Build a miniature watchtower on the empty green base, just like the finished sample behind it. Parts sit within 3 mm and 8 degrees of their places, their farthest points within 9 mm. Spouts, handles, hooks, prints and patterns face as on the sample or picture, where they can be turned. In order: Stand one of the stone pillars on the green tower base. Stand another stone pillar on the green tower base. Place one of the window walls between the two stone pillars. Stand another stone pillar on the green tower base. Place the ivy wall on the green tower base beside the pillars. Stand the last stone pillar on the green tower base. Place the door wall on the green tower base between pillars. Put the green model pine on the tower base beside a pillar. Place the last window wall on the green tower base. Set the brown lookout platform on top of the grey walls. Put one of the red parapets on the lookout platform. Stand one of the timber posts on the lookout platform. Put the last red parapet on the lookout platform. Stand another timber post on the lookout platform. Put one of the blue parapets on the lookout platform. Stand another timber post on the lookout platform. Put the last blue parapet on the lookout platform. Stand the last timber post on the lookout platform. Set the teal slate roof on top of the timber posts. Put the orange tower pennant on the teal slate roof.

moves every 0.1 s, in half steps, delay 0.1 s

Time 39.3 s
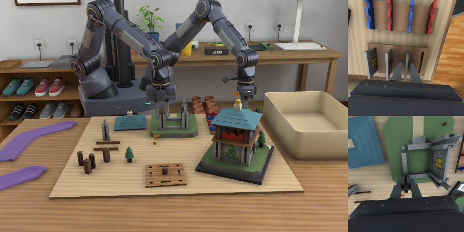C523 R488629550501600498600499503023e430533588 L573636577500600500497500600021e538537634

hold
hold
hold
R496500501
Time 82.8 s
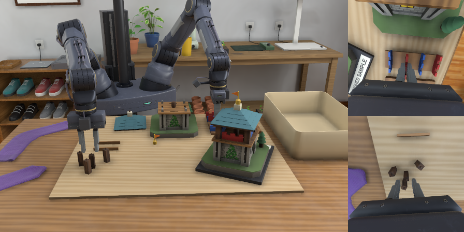C523 R432631489501600492600500508031e407550565 L543635565500600500497500600005e527534627

L462394508
L435408514
L409430518
L392452520
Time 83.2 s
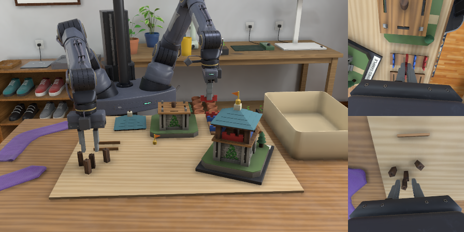C523 R432631489501600492600500508031e407549565 L535616566500600499497501600005e521524636

L384472520500498500500
L386490519
L398508519
L423524514
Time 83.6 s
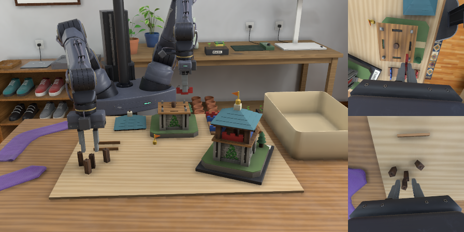C523 R432631489501600492600500508031e407550565 L508608571501600499496501600005e513518642

L450532511
L476530506
L492524503
L498516501
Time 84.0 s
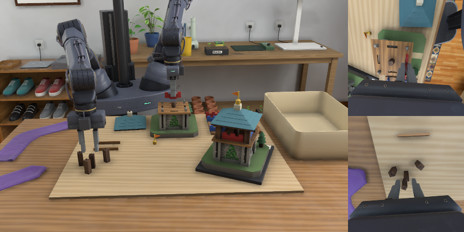C523 R432631489501600492600500508031e407550565 L499614572500600500496500600005e509518641

L501510502
hold
hold
L499502503
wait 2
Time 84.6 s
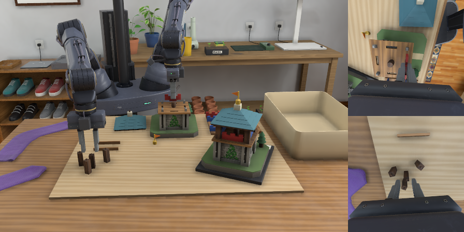C523 R432631489501600492600500508031e407550565 L499616572500600500496500600005e509519640

R502510503 L501510502
R504520502 L502518503501500502500e509506492
R501530502 L502520503e509508492
R501534502 L499518503
R499528503 L499512503
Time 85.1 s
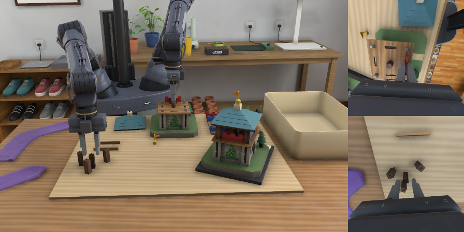C523 R433633489501600492600500508031e407551564 L499618572499600500496500600005e510520638

R499518503 L501510504
R499512503
R499508503 L501508504
hold
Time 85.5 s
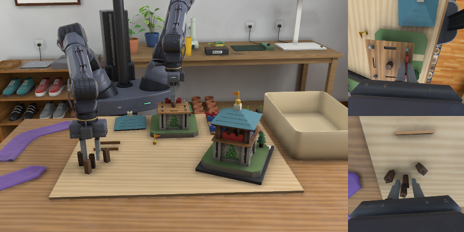C523 R433639489501600492600500508031e408553563 L499620573499600500496500600005e510520638

hold
hold
R501500502498500501469 L501508504502500499516
hold
hold
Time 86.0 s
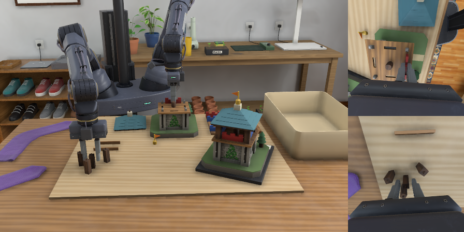C523 R433639489500600491600500508031e408553563 L499620573499600500496500600005e510520638

hold
hold
hold
R499496503 L499490503
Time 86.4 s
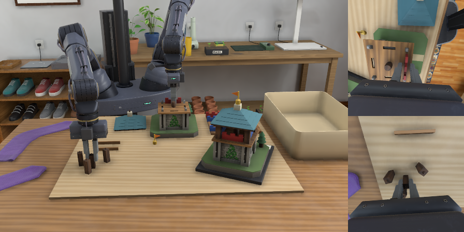C523 R433639489500600491600500508015e408553563 L499621573499600501496499600021e510520637

R499486503 L499470503
R499470503 L506456506
R501454502 L520456509
R510446508 L543468518
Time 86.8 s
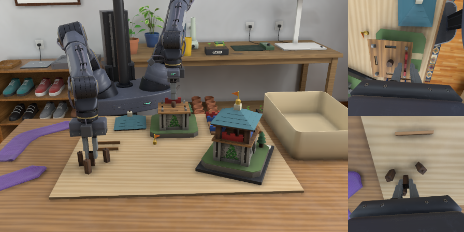C523 R433636489500600491600500508015e407551564 L500615573500600500496500600021e510519641

R523444521 L570488526
R544450538 L588508533500502500500
R569456555 L599524538
R585464569 L600536540
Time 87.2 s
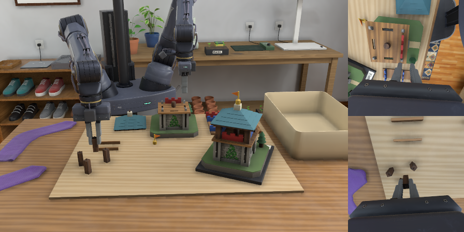C523 R436625492500600491600500508015e409545568 L511611577499600500496500600021e515517647

R587474572502502499500 L595544536499500498500
R590476573 L588556533
R593478573 L573564529499502498500
R593476573 L553566523
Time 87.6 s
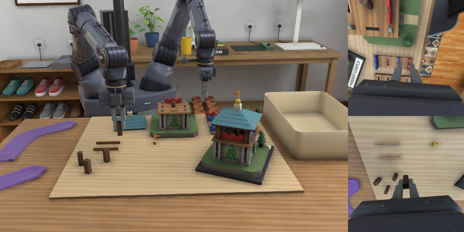C523 R457617508500600491600500507015e416537576 L534620585500600500497500600021e521519649

R587476572 L529558512
R587476572500502500500 L513546506
R587478572 L505530504
R590476573 L501520502
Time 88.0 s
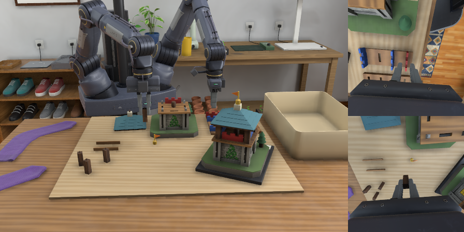C523 R477612523500600491600500506015e425534584 L542633588500600500498500600021e525523644

R587476572 L498512501
R585478569
R581480566 L498504501
R571484559
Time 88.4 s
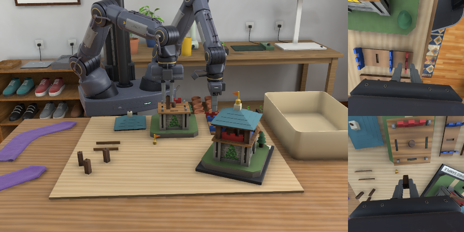C523 R497606539500600491600501506015e436534591 L543636589500600500497500600021e526524643

R557492547
R542502535
R523512521
R507514510
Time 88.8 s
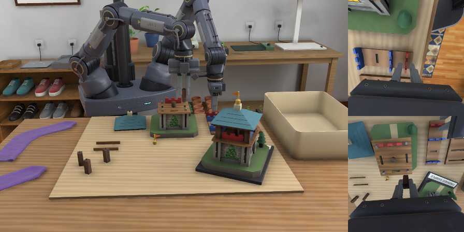C523 R511604549500600491600501506015e444538596 L543636589500600500498500600021e526524643

R501512504 L496502501
hold
R497506502
R496504501
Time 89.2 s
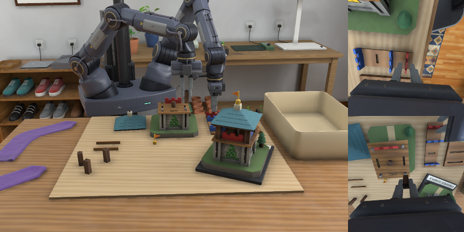C523 R512606550500600491600500506015e445538596 L543636589500600500497500600021e526524643

R496502501500502500500
hold
hold
hold
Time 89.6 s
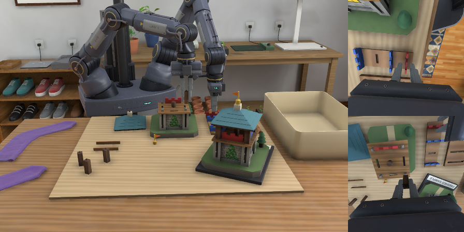C523 R512607550500600491600500505015e445538596 L543636589500600500497500600021e526524643

hold
R496502501
hold
hold
R496500501
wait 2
R495514503499502498500 L497512502
R493526504499504498500 L495524503502500499500
R495524503 L497528502
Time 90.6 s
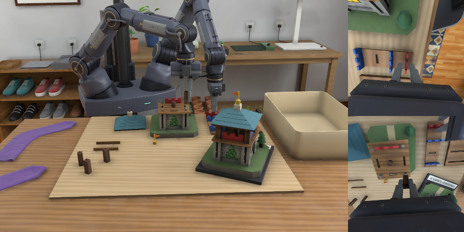C523 R512607550500600491600500505015e445538596 L543636588500600499498501600021e526524642

R497518502 L497524499
R496520501 L498518501
R494520502 L498510501
R494518502
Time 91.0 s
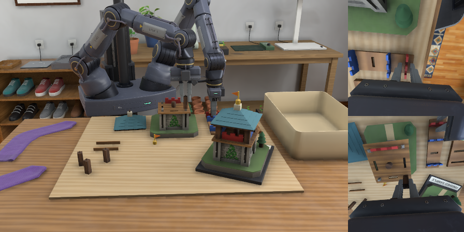C523 R511612550500600491600500503015e445538596 L542642589500600501498499600021e527526639

R494516502
R494512502
R495510503
hold
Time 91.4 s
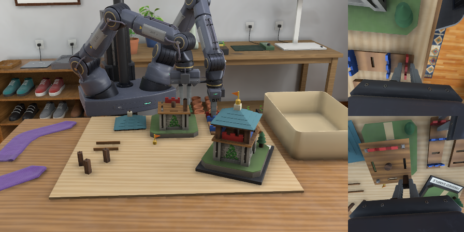C523 R511615550501600490600499503015e445538595 L542643589500600500497500600021e527527638

hold
R495504503
R495498503
hold
L497500502
hold
R497498502
hold
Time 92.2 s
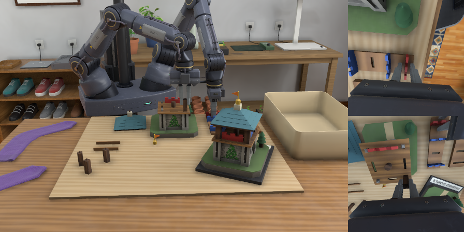C523 R511615550501600491600500503015e445538595 L542643589500600500498500600021e527527639

R497498502500500500516 L498500501500500500479
hold
hold
hold
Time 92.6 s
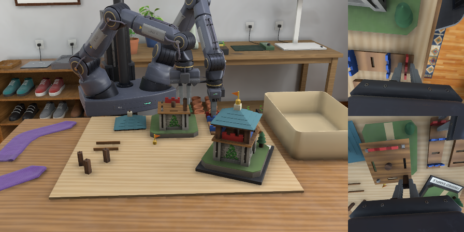C523 R511614550501600491600500503015e445538596 L542642589500600500498500600021e527527639

hold
hold
R497498502
R497476502 L498494501
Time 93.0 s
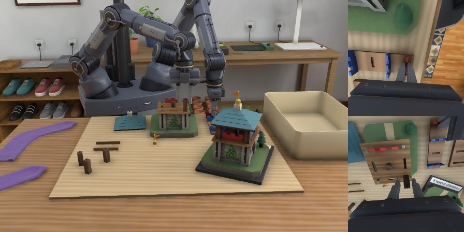C523 R511614550501600491600500503031e445538596 L542642589500600500498500600005e527527639

R494454499 L498482501
R485454491500496500500 L496462501
R468468480500490500500 L494444499
R442488459502484499500e455486472 L485424488
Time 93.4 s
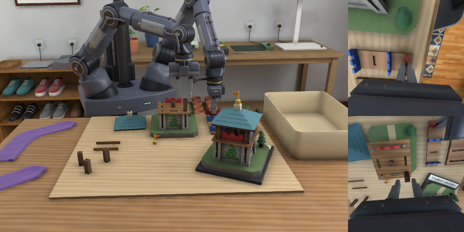C523 R510607550501600491600500504031e443536596 L542638589500600500497500600005e526525641

R420510442503478501500e443488461 L470412476
R410526435503472501500 L452418460
R409534433503466501500 L436428446500498500500
R409536433504464502500 L426444438
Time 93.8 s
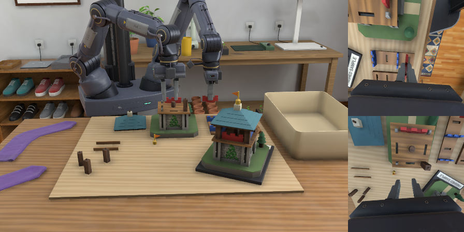C523 R494607538502600493598500521031e432534589 L536620583500600500497500600005e521520647

R406536432504462502500 L422454431
R406536432504460502500 L420462428e477510458
R406536432504458502500 L417466427
R409534433504460502500 L421468430
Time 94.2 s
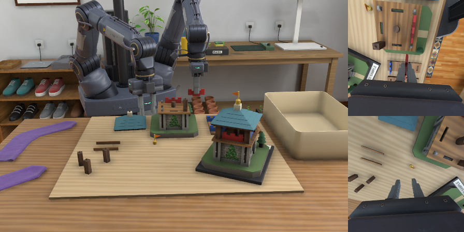C523 R474615523502600496588500548031e420536579 L520609568500600500497500600005e515520640

R410534435502464503500 L425470436
R411534436502466503500 L436480446
R416532440501470502500 L450492456
R430532450501478502500 L467510471
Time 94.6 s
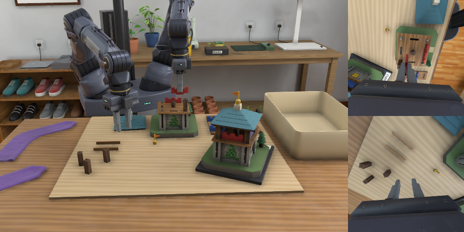C523 R455622508501600500571500570031e411542571 L504603554500600501497499600005e508524630

R450530463499486503500 L482528488
R470526479498490501500 L495544496
R483522489 L500550500
R493514497500498500500 L502544503
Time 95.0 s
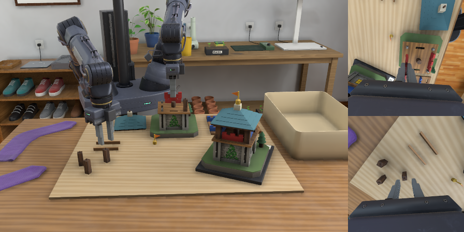C523 R443629499500600500562500579031e407548565 L499608550500600500497500600005e506527624

R498508501 L502528503
R499506503 L499518503
L499510503
L499506503
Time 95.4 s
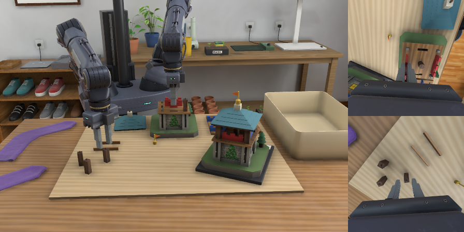C523 R442631498500600500561500579031e406550565 L499614550500600500497500600005e506528622

R501502502
hold
L499502503
hold
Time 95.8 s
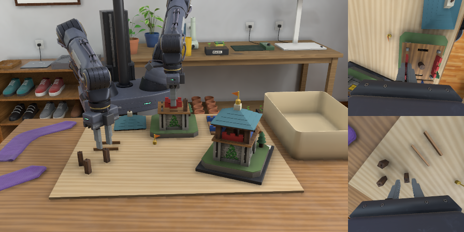C523 R442631498500600500561500579031e407550565 L499615550500600500497500600005e506528622

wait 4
R503500505 L502502503
hold
hold
hold
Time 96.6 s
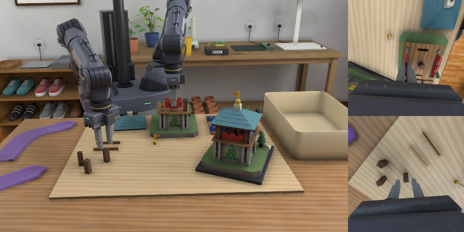C523 R442631499500600500561500579031e407550565 L500615550500600500497500600005e506528622

R502510503500496500500 L502510503498500501500
R505518504 L502518503
R504528502498496501500 L502520503
R501534502 L501518504
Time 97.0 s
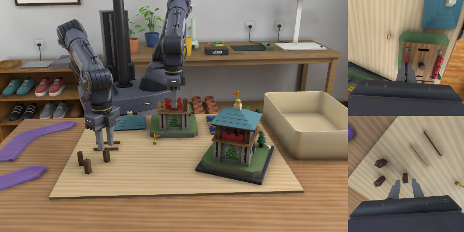C523 R443633499500600500559500581031e407550564 L500618550500600500497500600005e506529622

R499530503500500500500 L501512504
R499520503 L499510506
R501512502
R499506503 L501508504
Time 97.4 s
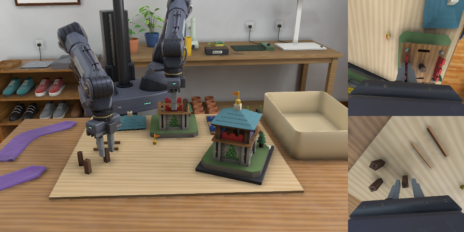C523 R443639499500600500559500581031e408553563 L500619550500600499497501600005e507529622

R499502503
hold
hold
R501500502500500500469 L501506504500502500511
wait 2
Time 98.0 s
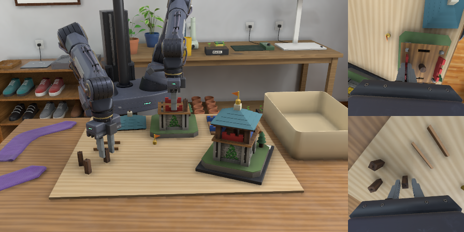C523 R443640499500600500559500581031e408553563 L500619550499600499497501600005e507529622

hold
hold
hold
R498496501 L499490503
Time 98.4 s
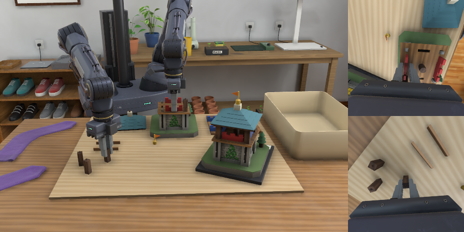C523 R443640499500600500559500581015e408553563 L500620550500600499497501600016e507529622

R498484501 L499470503
R499468503 L503450508
R501456504 L505436516
R506450513500498500500 L514440529
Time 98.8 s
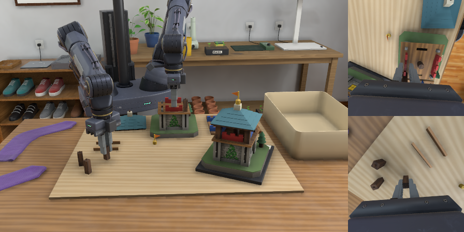C523 R443636499500600500559500581015e407552564 L500614551500600499497501600016e507527624

R516450528500494500500 L524462549
R531458551500490500500 L536496567
R546460575500484500500 L548524581
R554464591501478502500 L560544581502500499500
